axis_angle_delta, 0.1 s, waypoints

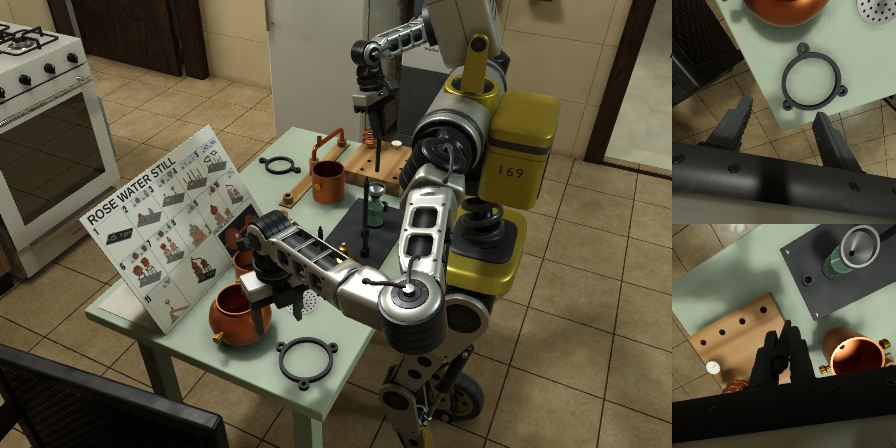R 296 -241 197, -23 7 -97, 32 95 0, 11. L 263 408 149, 0 0 -100, -62 -78 0, 66. Base. Camera -114 1033 945, 30 -72 -62, -92 -39 0

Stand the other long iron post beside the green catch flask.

right position: -2.9 5.1 -1.9; rotation: 0.51 0.86 -0.07 0.9; gripper: 0.0
left position: 0.0 0.0 0.0
base: -0.1 0.0 0.0
